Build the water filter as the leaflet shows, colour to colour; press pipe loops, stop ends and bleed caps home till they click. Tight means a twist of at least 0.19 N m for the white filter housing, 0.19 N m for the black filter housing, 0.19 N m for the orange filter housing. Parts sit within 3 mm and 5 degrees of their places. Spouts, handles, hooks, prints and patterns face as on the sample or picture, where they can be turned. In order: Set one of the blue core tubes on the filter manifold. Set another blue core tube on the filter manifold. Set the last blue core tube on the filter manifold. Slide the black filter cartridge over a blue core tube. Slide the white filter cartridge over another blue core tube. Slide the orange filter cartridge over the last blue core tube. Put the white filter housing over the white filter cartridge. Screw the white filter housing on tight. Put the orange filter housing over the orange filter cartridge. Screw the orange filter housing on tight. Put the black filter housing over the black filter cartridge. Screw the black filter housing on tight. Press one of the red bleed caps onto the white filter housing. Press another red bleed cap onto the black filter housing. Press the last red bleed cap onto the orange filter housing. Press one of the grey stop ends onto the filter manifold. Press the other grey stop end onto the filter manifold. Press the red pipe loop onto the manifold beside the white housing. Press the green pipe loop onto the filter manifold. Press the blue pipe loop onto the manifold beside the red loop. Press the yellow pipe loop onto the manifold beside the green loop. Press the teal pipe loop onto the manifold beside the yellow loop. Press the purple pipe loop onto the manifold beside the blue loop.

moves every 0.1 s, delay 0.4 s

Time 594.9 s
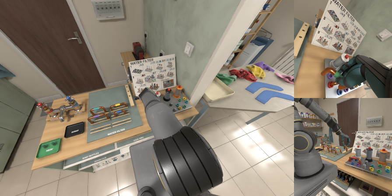C551 R516636347500600499545501589009t512527605i518548606m504550605e519551256 E481551

R558511521501520500500
R558513521501520499500
R558514521501520499500
R558515521501519499500
R555515521501518500500
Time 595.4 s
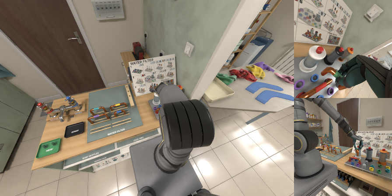C551 R542641356499600499570501571009t513527605i519548607m504550605e525548272 E481551

R549516519501517500500
R540516516501515499500
R530516511501512499500
R519512507501508499500
R509507503
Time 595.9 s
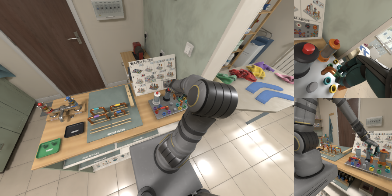C551 R565647365499600499587501550009t513527605i519548607m503550605e543551286 E481551

hold
hold
hold
hold
hold
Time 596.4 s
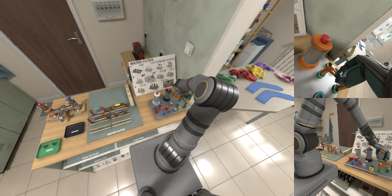C551 R576653368500600500593500537009t513527605i519548607m503550605e552557295 E481551

hold
R499499501
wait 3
R500501499501502498500i498487495
R500503498502504497500
R500505498502504497500
R500506499
R500506500
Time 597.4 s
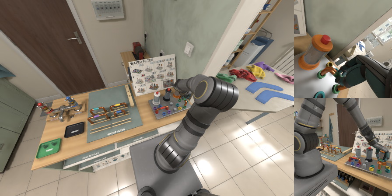C551 R576653369500600501593500537009t513527605i519548607m503550605e552557295 E481551

R500506500
R500506500
R500507500
R500507500t502515495
R500507500
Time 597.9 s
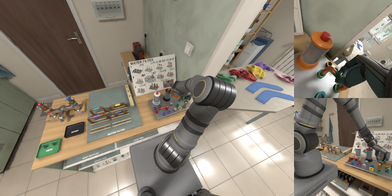C551 R576655368503600503594496533009t513527605i517548607m503549605e552558297 E481551

R500505500
hold
hold
hold
Rt503524491i499481492m500494498
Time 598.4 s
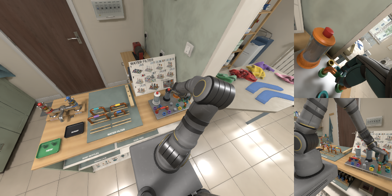C551 R576658368503600503594496533009t513527605i517548607m503550605e553559298 E481551

Rt505535482i499474486m501490496
R500501500t506538478i498471483m501488494
R499502500t506539478i496470483m501488494
R499504500m500488494
R499506500
R500508500t506538477
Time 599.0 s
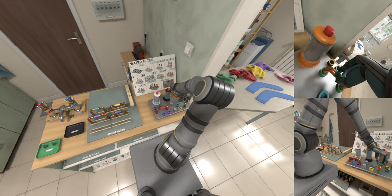C551 R576658368503600503594496533008t513528605i519548606m504549605e553559298 E481551

R499510499
R499512499
R499514499
hold
hold
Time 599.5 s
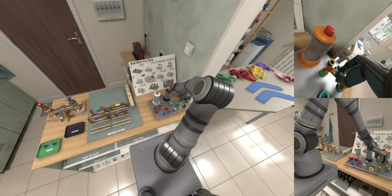C551 R576659368504600503594495533007t513529605i518548606m505549605e553559299 E481551

hold
R499508499t502521492i499484494m499493497
R499504499t500500501i500499500m500499500
R499501499t500499500i499501500m500501500
R499498499t500499500i499501500m501501500
R498487499500498500500t500499499i499501499m500502500
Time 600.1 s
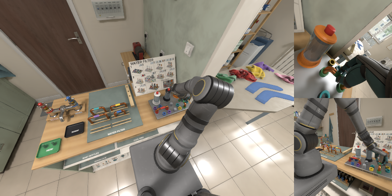C551 R576659369504600504594495533008t513529604i519549607m504549605e553559300 E481551

R494474499500496500500t500498499i499502499m500502499e491488483
R478467496500490500500t500493499i499510498m500508499
R461468493499484501500t500492500m499508500
R447475489499480501500t500494500i500507499m499505500
R441481488499479500500i500502500m499502501
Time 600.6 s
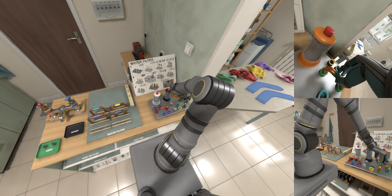C551 R575656367504600503594496534012t513527604i518551607m505552605e552558297 E481551

R439486488499478500500
R438489488499478501500i500499500
R438491488499478501500
R437493488499479501500t500500501
R437495489499479501500
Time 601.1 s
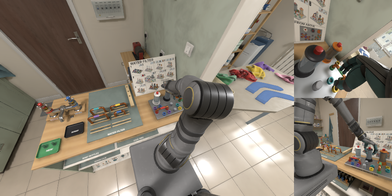C551 R555644363503600503581496558028t513519604i518560605m504559605e539550284 E481551

R437496489499479501500
R438497489499478501500t500501500
R438498488499478501500
R438500488499478501500e495501491
R438501488499479501500
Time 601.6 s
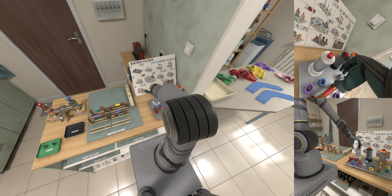C551 R524640356501600503554497584028t513519605i518559605m504560606e523549269 E481551

R437502489499479501500
R437503489499479501500
R438505489499478500500
R439506489499478500500
R438507489499478501500
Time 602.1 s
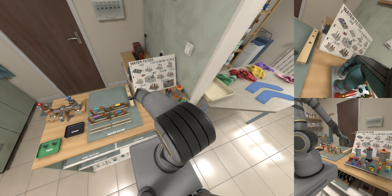C551 R498640351500600502526498597027t513520605i518559605m504560606e521549265 E481551

R439510490500479501500
R444515490500480501500
R451519491500482500500
R465520493499485500500
R478520496499489501500
